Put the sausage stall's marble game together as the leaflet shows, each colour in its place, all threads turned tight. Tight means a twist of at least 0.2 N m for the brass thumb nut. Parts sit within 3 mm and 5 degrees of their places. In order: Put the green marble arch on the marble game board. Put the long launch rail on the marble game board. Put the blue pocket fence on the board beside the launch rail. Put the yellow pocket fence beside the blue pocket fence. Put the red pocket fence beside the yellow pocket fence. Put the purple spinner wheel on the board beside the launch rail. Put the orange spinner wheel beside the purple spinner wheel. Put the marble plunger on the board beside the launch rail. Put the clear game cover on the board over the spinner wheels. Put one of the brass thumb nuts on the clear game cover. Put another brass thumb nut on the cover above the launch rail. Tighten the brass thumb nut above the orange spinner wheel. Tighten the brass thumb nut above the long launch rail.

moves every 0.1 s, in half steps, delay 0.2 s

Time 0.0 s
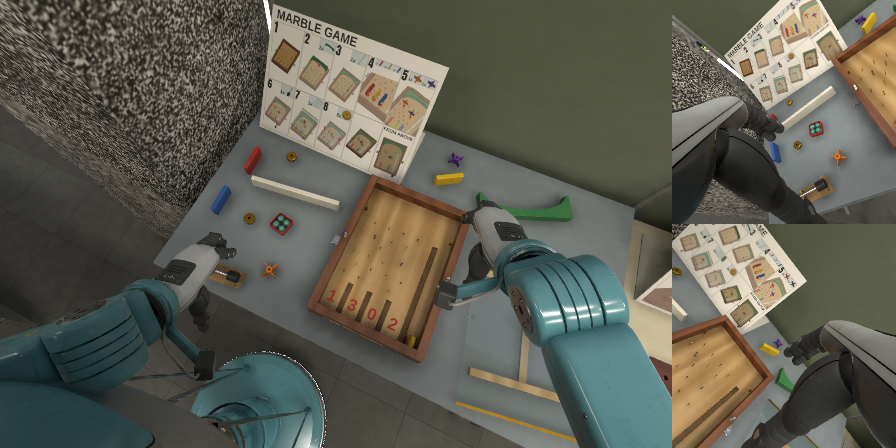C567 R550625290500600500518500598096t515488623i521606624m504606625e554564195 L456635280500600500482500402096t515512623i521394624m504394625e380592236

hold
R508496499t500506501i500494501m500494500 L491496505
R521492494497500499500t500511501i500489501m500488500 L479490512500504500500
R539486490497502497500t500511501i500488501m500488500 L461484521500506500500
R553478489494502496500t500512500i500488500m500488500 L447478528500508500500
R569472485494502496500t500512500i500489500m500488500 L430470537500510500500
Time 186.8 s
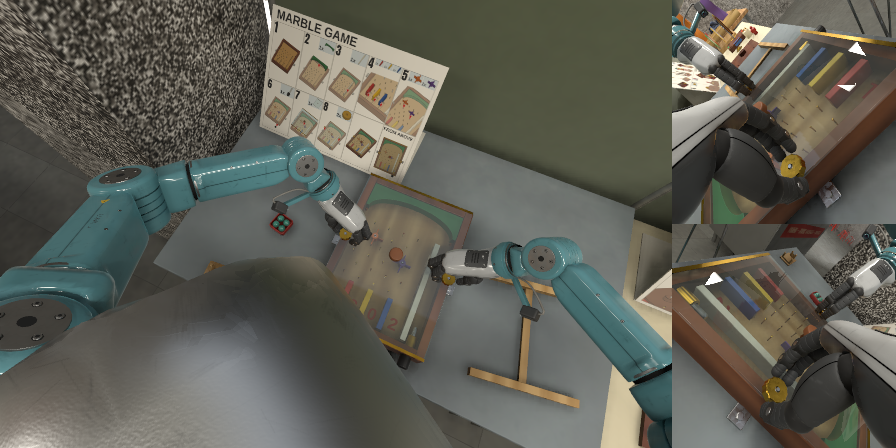C567 R562685297501600499403501524029t515524624i524568625m506569625e608617228 L507685322501600501413501550030t515476625i524431625m507431625e423623310

hold
hold
hold
R500500500500504500500t501504500i500496500m500496500
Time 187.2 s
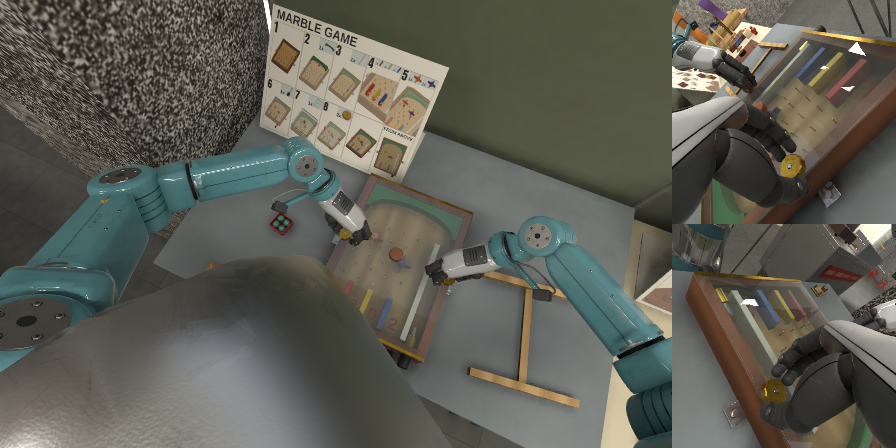C567 R562685297501600499400501500029t515524624i524568625m506569625e604617235 L507685322501600501413501550030t515476625i524431625m507431625e423623310

R502500499500510500500
R502500499500526500500i500496500
R500500500500542500500t500499500i500496500m500496500
R500500500502552499500i500496500m500496500
R500500500502554499500i500501500m500496500e524494461
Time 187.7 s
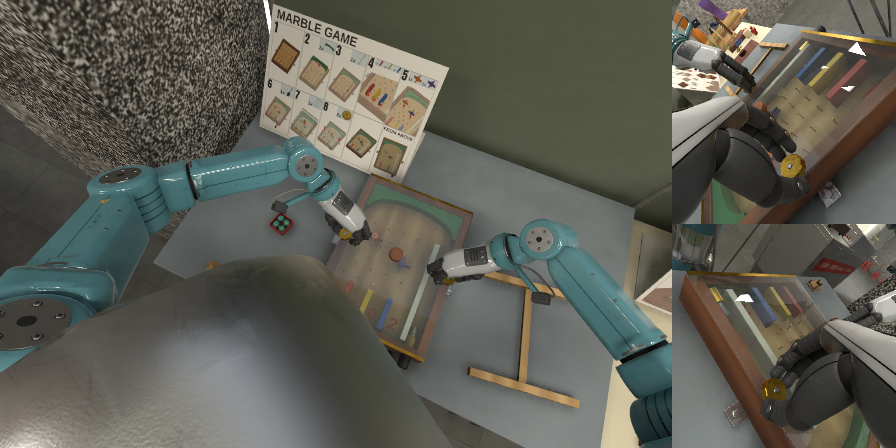C567 R562685297501600499400501505023t515527624i524565625m506566625e605618233 L507685322501600500413501550030t515476625i524431625m507431625e423623310

R502500499500554500500t501506499i499499499m500499499
R504500500500554500500t501515497i499494498m500495498
R502502499500556500500t502522494i498489497m499491496
R499500498502556499500t502521493m499490495
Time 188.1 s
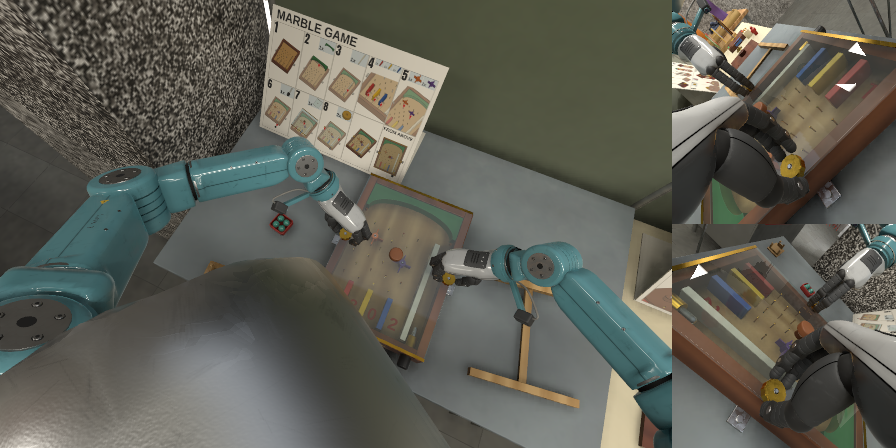C567 R562685297501600499411501546023t515526624i524564625m506563625e610617225 L507685322501600500413501550030t515476625i524431625m507431625e423623310

R500500500502554499500t503515496i499491498m499492497
R500500500500554500500t504514496m500492497
R500500500500556500500
R500500500500556500500
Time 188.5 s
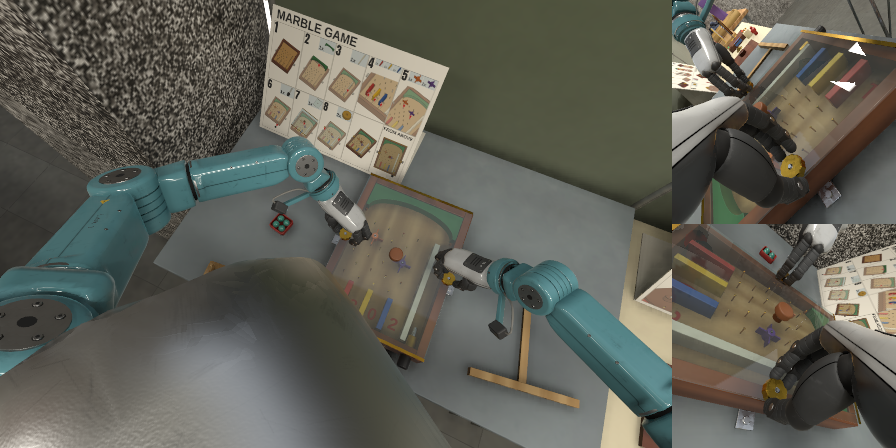C567 R562685297501600499436501576018t513529624i524563625m506563625e611618219 L507685322501600500413501550030t515476625i524431625m507431625e423623310

R500500500502556499500t505517495i498491497m500491496
R500500500502556499500t506519494i497490497m500490496
R502500499502556499500t507521493i497489496m499489495
R503500501500554500500m499488495
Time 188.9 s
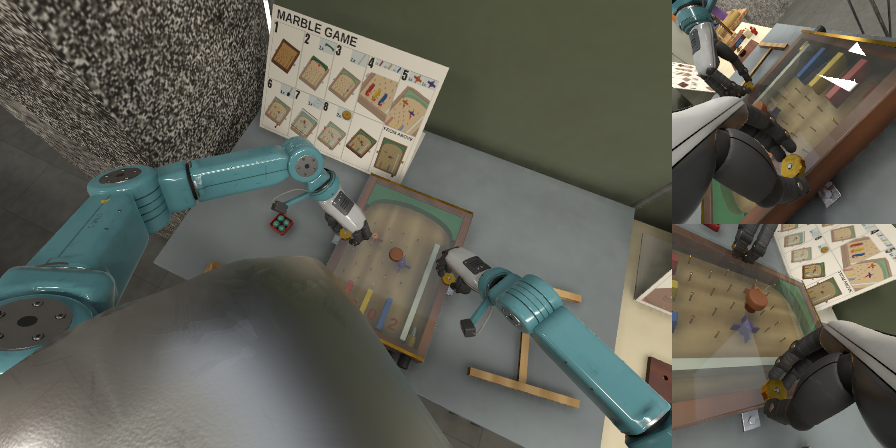C567 R562685297501600499470501596018t512529624i525562625m506563625e608624214 L507685322501600500413501550030t515476625i524431625m507431625e423623310

R500500500500484500500
Rt509521493
hold
hold
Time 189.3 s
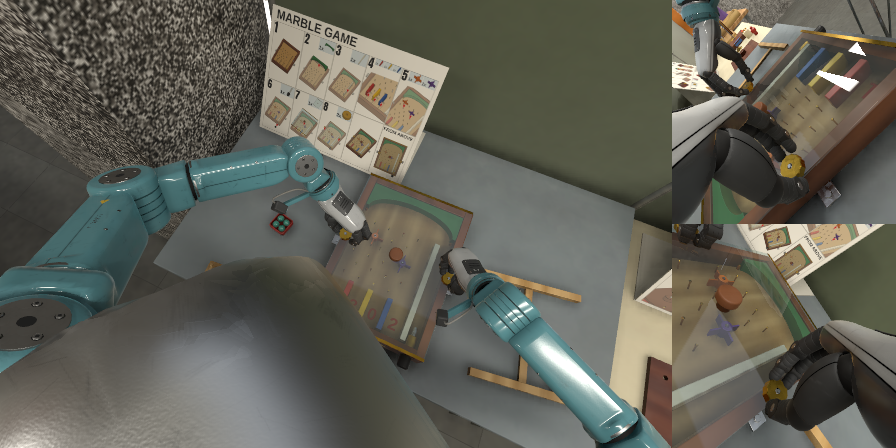C567 R562685297501600499491501600018t512529624i524561625m506563625e605629213 L507685322501600500413501550030t515476625i524431625m507431625e423623310

hold
Rt503513497i499493498m500494498
R498500501500498500500t501502500i500499500m500499500
R498500501500490500500t500499500i500501500m500501500
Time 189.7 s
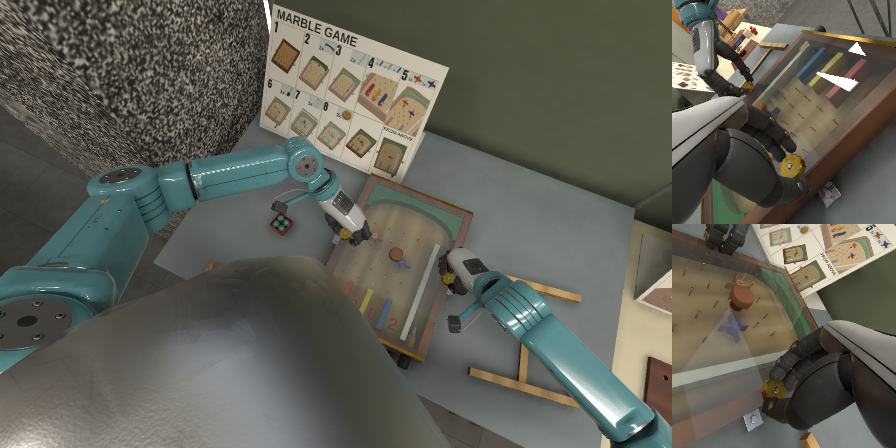C567 R562685297501600500483501599018t515529624i524562625m506563625e606627213 L507685322501600500413501550030t515476625i524431625m507431625e423623310

R498500501500482500500t500499500i500502500m500502500
R500500500500478500500t500499500i500502500m500502500
R500500500500476500500t501498500i500503500m500503500
R501500502500478500500t501497500i500504500m500504500
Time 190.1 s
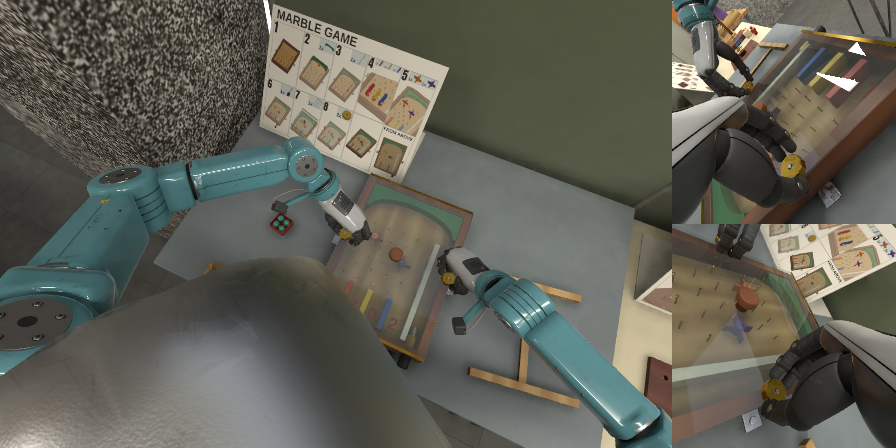C567 R562685297501600500476500597022t514527624i524564625m506564625e607626213 L507685322501600501413501550030t515476625i524431625m507431625e423623310

R500500500498482501500t500497499i500503500m500503500
R502500499
R502500499500496500500t500500499i500501500
Rt500501501
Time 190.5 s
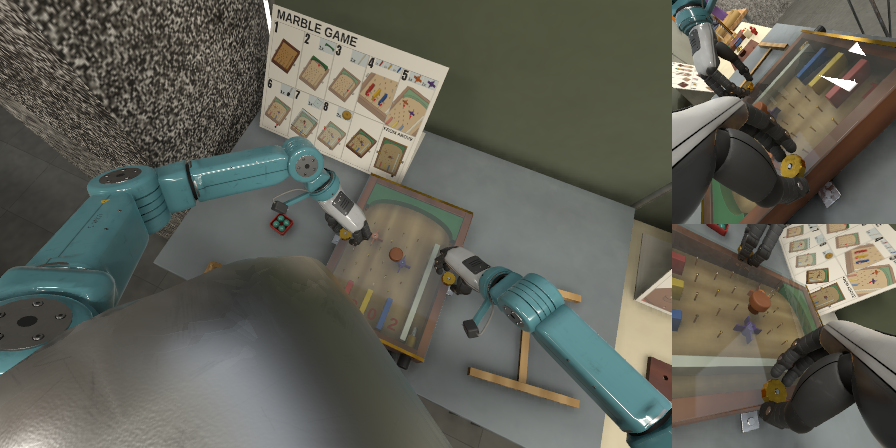C567 R562685297501600499460501592029t515524624i524568625m506568625e609623215 L507685322501600500413501550030t515476625i524431625m507431625e423623310

Ri499501500m500501500
hold
Rt501504500i500495500m500495500 Lt500494500i500505500m500504501
Rt500506500i500495500m500495500
Ri500495500m500495500 Li500505500m500505500
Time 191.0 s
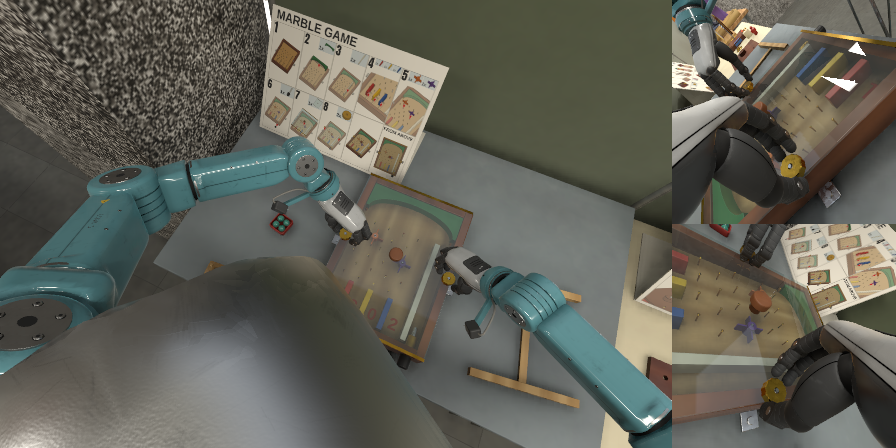C567 R562685297501600500460501591029t515524625i524569625m506569625e610622215 L507685322501600500413501550030t515476625i524431625m507431625e423623310

Rt500501500i500495500m500495500 Lt500500499i500505500m500506500
Rt500502500i500499500m500499500 Li500505500m500501500
Rt501513496i499495498m500495497 Lt500492498i499503499m500503498
Rt502524492i498490496m500491495 Lt501480495i499506497m499507496
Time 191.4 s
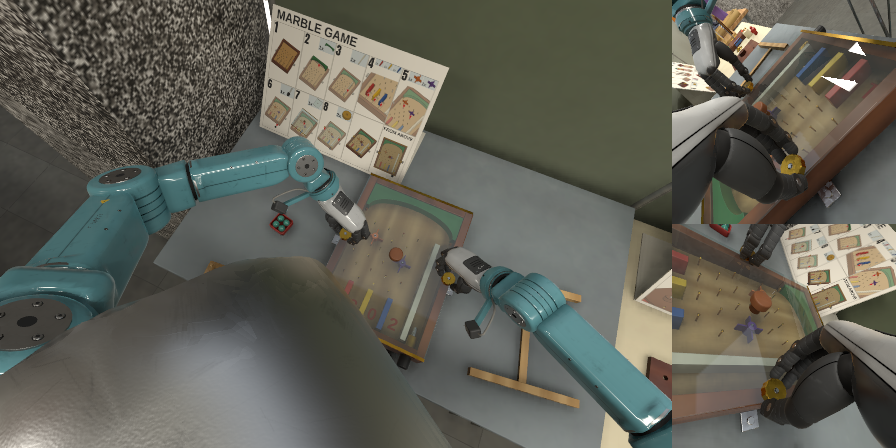C567 R562685297501600500460501592022t515527625i524564626m506564626e610622215 L507685322501600501413501550022t515472625i524436626m507435626e423623310

Rt503530488i498486495m499487494 Lt502472491i498510496m499512495
R498500501500506500500t503528489 L500500500500506500500t502479493i499509497m499510496
R499500503500514500500 L502500499500514500500
R499498503500520500500m500487495 L502498499500520500500t502481494i498509497
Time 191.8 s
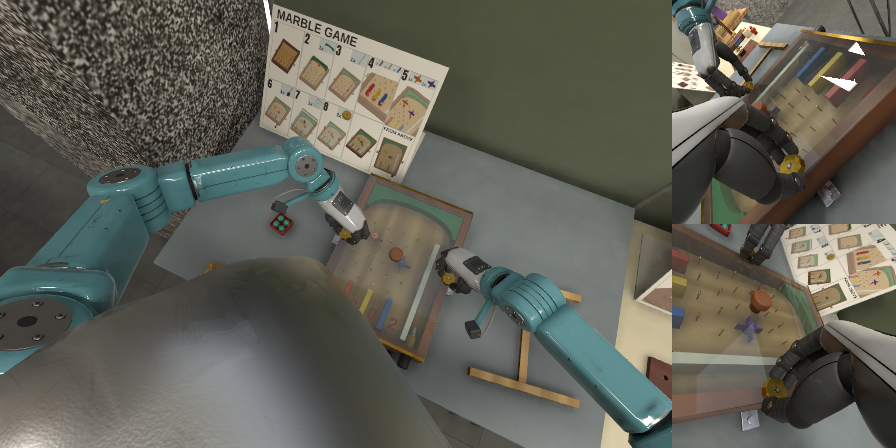C567 R562685297501600499460501592018t515530624i524563625m506563625e610622215 L507685322501600501414501550018t515470624i524437625m506436625e423623310

R499498503500524500500 L502498499500524500500t502478493i498510497m500511496
R499500503500526500500 L502500499500526500500t502475491i498512496m500512495
R499500503502524499500 L500500500500524500500t501475491m500511495
R501500502502524499500 L499500498500524500500t500472489i498513495m500512494
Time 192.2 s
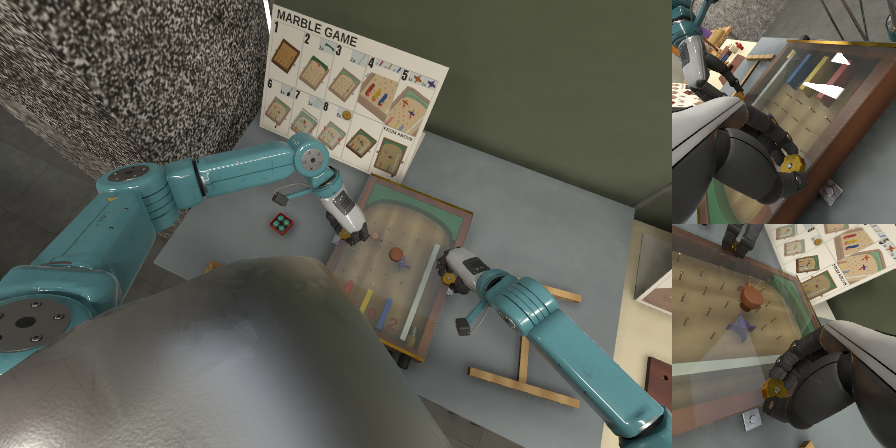C567 R562685297501600499474501597017t513530624i525562625m506563625e608625214 L507685322501600501422500563018t517470624i524437625m506437625e426623311

R501498502500524500500 L499500498500524500500t499472489m500511495
R501498502500522500500t508528490 L499498498500522500500t498473489
R501500502500516500500 L499498498500516500500t496473489i498514495
R501500502502512499500 L499498496500510500500
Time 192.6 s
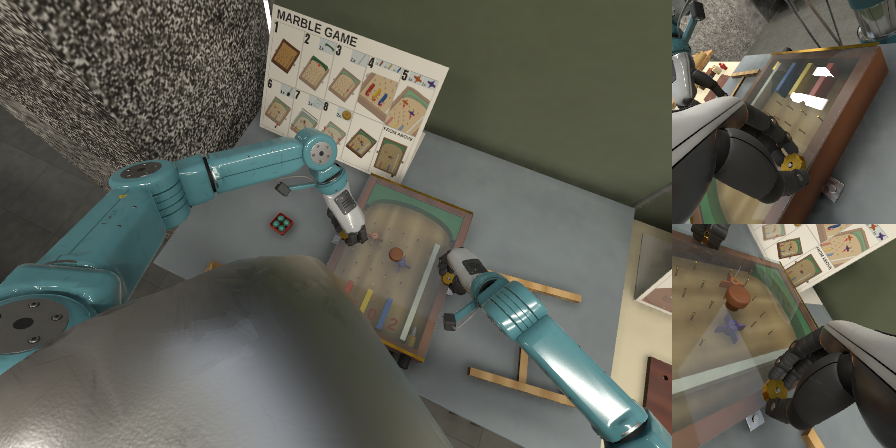C567 R562685297501600499490501600017t511530624i525561625m506563625e605628213 L507685323502600501434501575018t520469624i524436625m506438625e431622312

R501500502502510499500t511528489 L499498496501508502500
R503498501500510500500 L499498498499510503500
R503498501500508500500 L501500497498510501500t494474490m500512495
R501500502500508500500 L502500499500508500500i497511497
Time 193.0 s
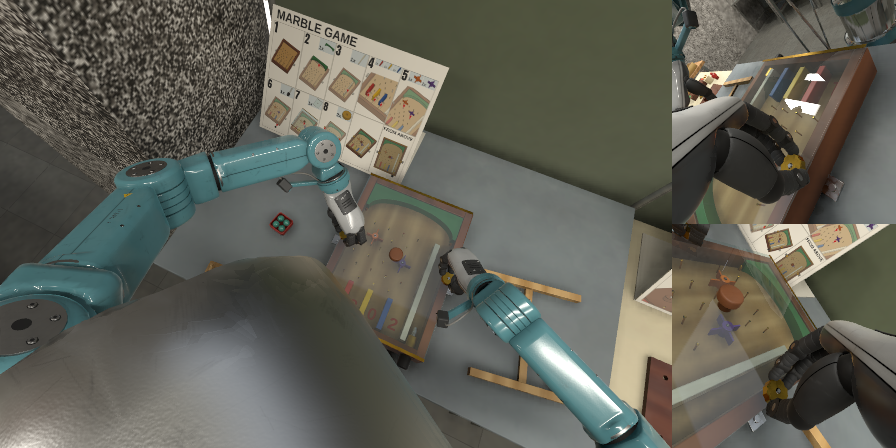C567 R562685297501600500498500600017t510530624i525561625m506563625e604630212 L507685322501600501439500580017t519469624i525438624m506437625e433622312

R501500502500510500500t513528490m500486494e498502505 L502498499502508499500
R500500500500498500500e502498499 L500500500500498500500
hold
Rt513529489i497488496 L503500501
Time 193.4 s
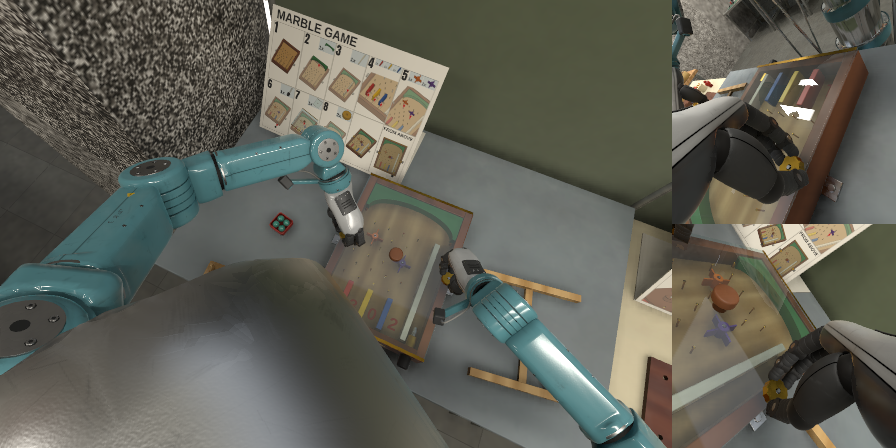C567 R562685297501600500503500600017t510530624i525561625m507563625e603631213 L506685322501600501444500583017t519469624i523439625m505437625e435622312

R500500500 Lt494474490m500513494
hold
R500500500500506500500t513529488i496487495 L503500501500504500500
R500500500500514500500 L503500501500512500500
R500500500500520500500 L503500501500518500500
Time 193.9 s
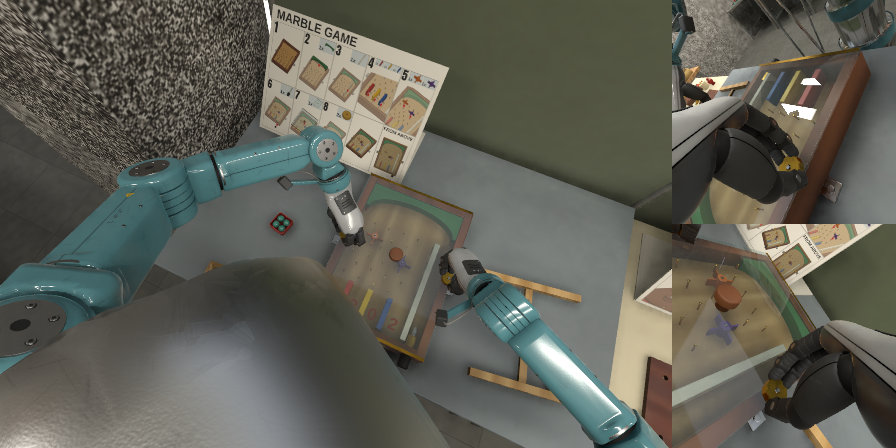C567 R562685297501600500500500600017t512530624i525561625m507564625e603631212 L506685322501600500442501582017t518469624i523439625m505436625e434622312

R500500500500520500500 L503500501502520499500
R500500500500516500500t513529488m498485493 L503500501502520499500t493474489
R500500500500510500500 L503500501500520500500
L504500500500518500500
